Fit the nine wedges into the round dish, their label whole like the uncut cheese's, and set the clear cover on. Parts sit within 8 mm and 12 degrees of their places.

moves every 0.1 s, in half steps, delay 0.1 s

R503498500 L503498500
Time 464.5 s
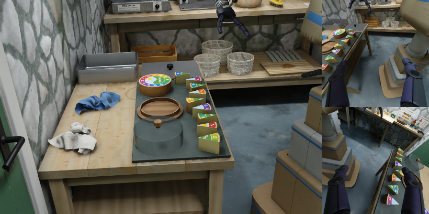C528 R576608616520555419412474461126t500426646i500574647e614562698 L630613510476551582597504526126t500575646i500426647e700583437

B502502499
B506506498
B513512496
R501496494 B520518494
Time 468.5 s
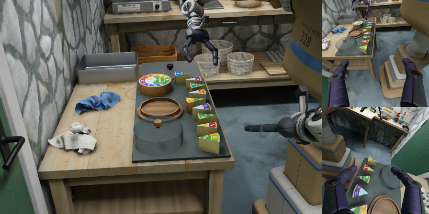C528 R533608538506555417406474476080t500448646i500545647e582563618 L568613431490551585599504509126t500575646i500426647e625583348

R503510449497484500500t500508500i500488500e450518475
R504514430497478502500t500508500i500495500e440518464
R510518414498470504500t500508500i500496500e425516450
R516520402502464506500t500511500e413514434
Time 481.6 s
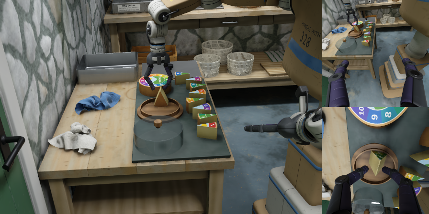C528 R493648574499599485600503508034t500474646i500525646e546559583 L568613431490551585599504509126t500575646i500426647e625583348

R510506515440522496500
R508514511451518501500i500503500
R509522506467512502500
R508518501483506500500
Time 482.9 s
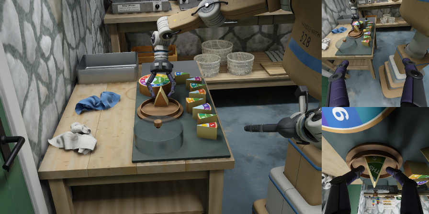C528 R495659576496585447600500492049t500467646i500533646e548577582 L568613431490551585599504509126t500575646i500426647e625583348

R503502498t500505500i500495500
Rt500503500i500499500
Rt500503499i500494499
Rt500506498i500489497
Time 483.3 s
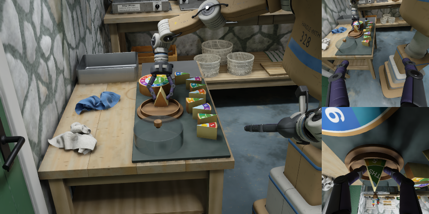C528 R495661575496585447600500492038t500472646i500526646e549579581 L568613431490551585599504509126t500575646i500426647e625583348

R503496498504498499500t500508497i500486496
R499492491522492499500t500508498
R497488482539486499500t500509498i500487497
R497482475553480499500
R502480472559476500500
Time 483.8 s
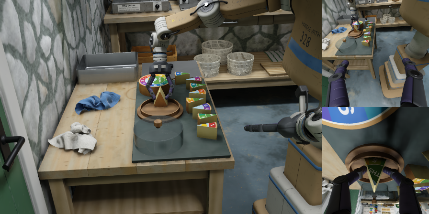C528 R494660574498591458600501496035t500473646i500525646e546575579 L568613432490551585599504509126t500575646i500426647e625583348

R503480473560474501500
R501482477560474504500
R496486481560476508500t500509498i500486496
R494490485559478510500
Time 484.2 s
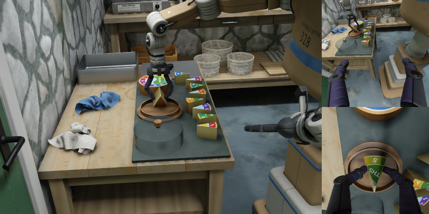C528 R493658570499600503599500516035t500473646i500525646e543565573 L568613431490551585599504509126t500575646i500426647e625583348

R492494489558478512500
R491498491558476515500
R494504495557476518500
R496508498556476519500
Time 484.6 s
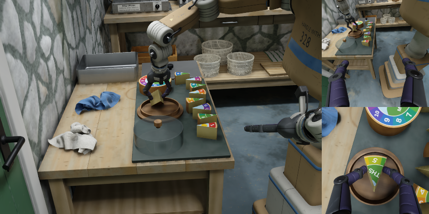C528 R490657569486590541595500532034t500473646i500524646e540567560 L568613431490551585599504509126t500575646i500426647e625582348

R498510501555478522500
R501512502554478523500
R504512499549478524500
R506512498541482522500
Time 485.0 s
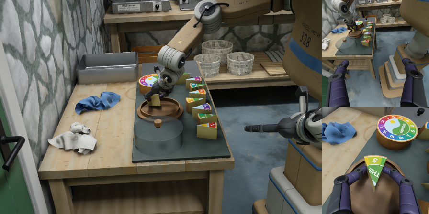C528 R489659570465565567588500547034t500473646i500524646e542578546 L568613431490551585599504509126t500575646i500426647e625582348

R506508501526488516500
hold
hold
hold
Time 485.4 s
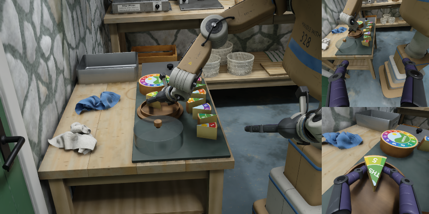C528 R489660569454551573585500553034t500473646i500524646e545584541 L568613431490551585599504509126t500575646i500426647e625582348

hold
hold
R503496505
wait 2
R502498503
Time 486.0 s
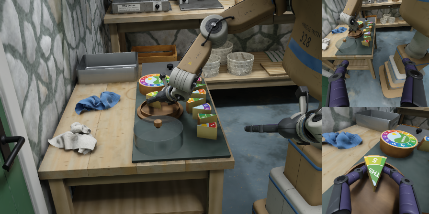C528 R489660570455551573585500553034t500473646i500524646e544583541 L568613431490551585599504509126t500575646i500426647e625583348

hold
hold
R499496506503502500500
R497498512504502502500t500507498i500489497
R498500511t500503499i500496499e506518498
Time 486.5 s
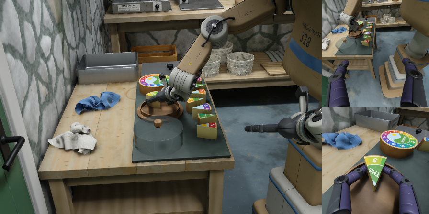C528 R488660570455550574585500552034t500473646i500524646e545584541 L568613431490551585599504509126t500575646i500426647e625582348

R500502507502500503500t500499500i500501500e507516503
R502500506t500497500i500503500
Rt500495500i500505500
hold
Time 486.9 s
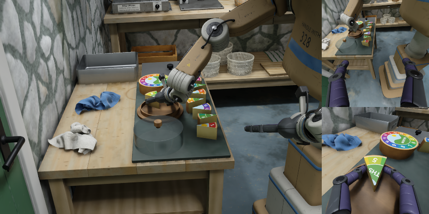C528 R488661572454548575586500552041t500470646i500527646e546587541 L568613431490551585599504509126t500575646i500426647e625583348

Rt500498500i500504500
hold
hold
R504472502t500504500i500497500
R502448499499498498500t500503499i500495499
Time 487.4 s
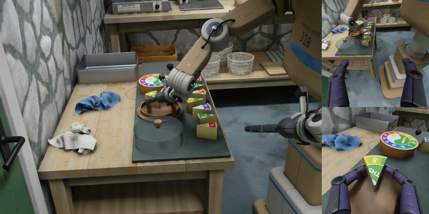C528 R488661572454548575585500552047t500468646i500531647e545585542 L568613431490551585599504509126t500575646i500426647e625583348

R510442493496488498500t500503500i500497500e472422520
R527452500494482495500t500503499i500495499e474410529
R541458505491478491500t500499500i500501500e480416544
R550470501486466488500t500500501
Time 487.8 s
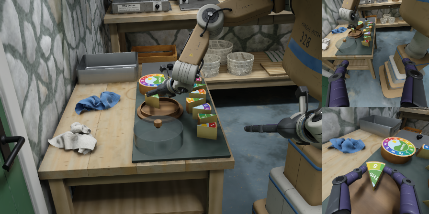C528 R491650571449552569580500560037t500472645i500526646e540569549 L568613431490551585600504509126t500575646i500426647e625582348

R563484495483450483500i500502501
R575492491482442478500
R581498489481438474500e528448635
R576498490486440473500e555470665
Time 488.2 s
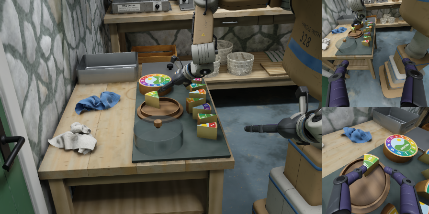C528 R504648568437566541555499584040t500472646i500528647e541556571 L568613431490551585600504509126t500575646i500426647e625583348

R571496489489442474500e589488685
R568496488490442473500e622504683
R567496487493440473500e638520657
R562500483494440475500e627528616
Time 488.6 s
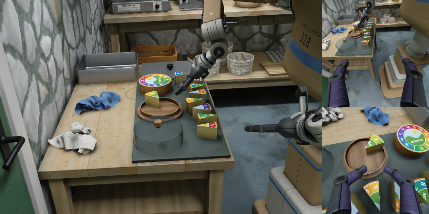C528 R516649566440578515523498597040t500472646i500528647e555555598 L568613431490551585599504509126t500575646i500426647e625583348

R549506487498450480500e589526569
R533510491500466486500
R516506496500482493500
hold
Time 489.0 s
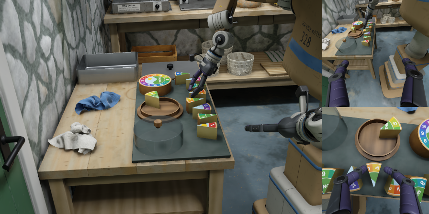C528 R527650563451587495488499599040t500472646i500528647e574560614 L568613431490551585599504509126t500575646i500426647e625583348

hold
hold
hold
hold
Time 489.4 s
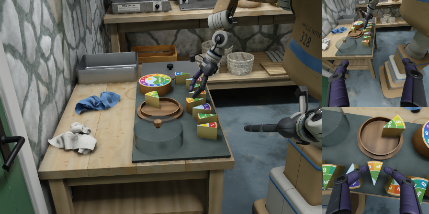C528 R528651563451587494486499599040t500472646i500528647e574560615 L568613431490551585599504509126t500575646i500426647e625583348

R500498500
hold
hold
hold
R504514499
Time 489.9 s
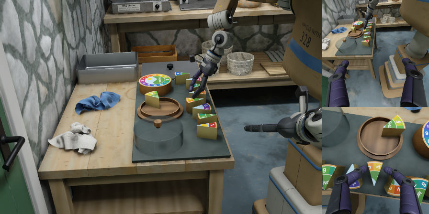C528 R527651563451587494486499599040t500472646i500528647e574560615 L568613431490551585599504509126t500575646i500426647e625583348

R507530500498502501500e502522499
R507536500e502526499
R504530499t500506500i500495500
R502520499
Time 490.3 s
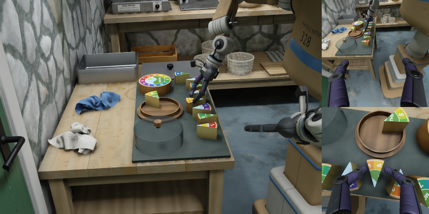C528 R528657563451587494487500599038t500473646i500527647e574564614 L568613431490551585599504509126t500575646i500426647e625583348

R502510499t500506500i500495500
Rt500501500i500495500
Rt500504498i500495498
Rt500506498i500492497
hold
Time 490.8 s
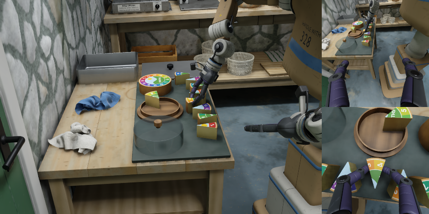C528 R528659563451587494487500599029t500478646i500523646e574565614 L568613431490551585599504509126t500575646i500426647e625583348

R503492500t500507498i500492498
R503470500i500491498
R500440500
R493410500i500490497
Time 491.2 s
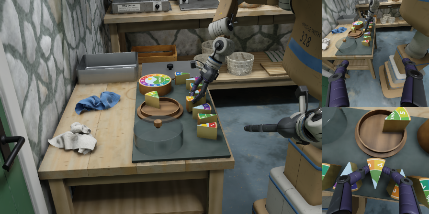C528 R528655563451587493487500599028t500478646i500523646e574564614 L568613431490551585599504509126t500575646i500426647e625583348

R478398501500506500500t500508498i500489497
R437424505500518500500i500487496
R393462508502530499500t500509497i500486496e422466446
R365486508502536499500
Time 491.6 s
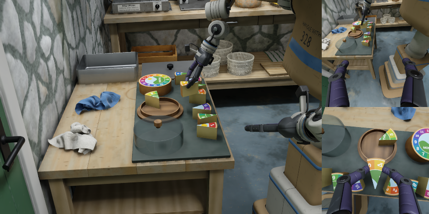C528 R520640563451587496494501600027t500479646i500522646e573557614 L569613431490551585599504509126t500575646i500426647e625583348

R363492508501536502500
R370494507501536502500
R378496509501534502500
R410504505501526502500
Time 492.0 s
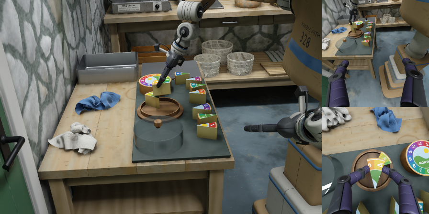C528 R492639565452587509520500598027t500479646i500522646e557554600 L568613431490551585599504509126t500575646i500426647e625583348

R444514504500516503500
R475512503
R494502502
hold
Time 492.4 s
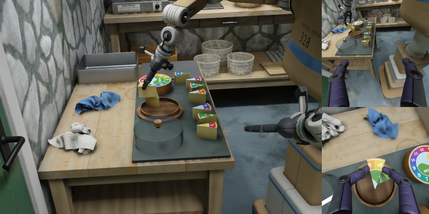C528 R481641566453587514529501596027t500479646i500522646e549556590 L568613431490551585599504509126t500575646i500426647e625583348

hold
R503512500
R503526500
R504534499502502499500
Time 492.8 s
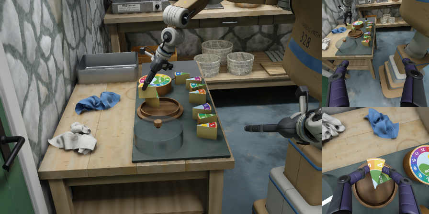C528 R481644566453587514529501596027t500479646i500522646e549557589 L568613431490551585599504509126t500575646i500426647e625583348

R504532499
R509528499
R514522500t500507498i500490497
R514516500t500502499i500497499
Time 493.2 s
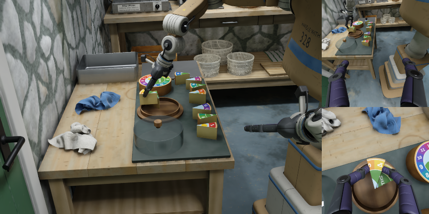C528 R482650565453587515530500595027t500479646i500522646e548560588 L568613431490551585599504509126t500575646i500426647e625583348

R508510501t500499500i500501500
R503504500t500497500i500503500
Rt500496500i500504500
hold
